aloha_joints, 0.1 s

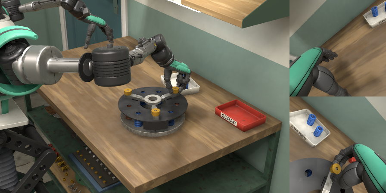R joints 118 60 -118 105 67 -54 55, 573 -260 92, -1 -2 -100, 100 -1 -1, 18, tips 15 29 124, 25 63 126, 6 61 125, -10 41 58, -21 41 53. L joints 76 56 -61 125 53 -89 62, 485 153 148, 0 -1 -100, -100 0 0, 96, tips 15 12 123, 21 -106 124, 4 -106 125, -13 -107 122, -28 -104 102. Torso joints 240. Base. Camera -245 -1310 796, 48 73 -48, 84 -55 0
[1.328, 0.969, -1.057, 2.190, 0.929, -1.556, 1.079, 1.00, 0.015, 0.012, 0.123, 0.021, -0.106, 0.124, 0.004, -0.106, 0.125, -0.013, -0.107, 0.122, -0.028, -0.104, 0.102, 2.057, 1.048, -2.055, 1.828, 1.171, -0.941, 0.953, 0.19, 0.015, 0.029, 0.124, 0.025, 0.063, 0.126, 0.006, 0.061, 0.125, -0.010, 0.041, 0.058, -0.021, 0.041, 0.053, 0.240, 0.000, 0.000, 0.000]

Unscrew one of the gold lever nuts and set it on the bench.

[1.328, 0.971, -1.056, 2.193, 0.929, -1.557, 1.079, 1.00, 0.015, 0.012, 0.123, 0.021, -0.106, 0.124, 0.004, -0.106, 0.125, -0.013, -0.107, 0.122, -0.028, -0.104, 0.102, 2.035, 1.094, -2.043, 1.743, 1.509, -0.770, 0.310, 0.04, 0.016, 0.049, 0.118, 0.022, 0.049, 0.122, 0.006, 0.051, 0.121, -0.010, 0.042, 0.057, -0.021, 0.041, 0.052, 0.240, 0.000, 0.000, 0.000]
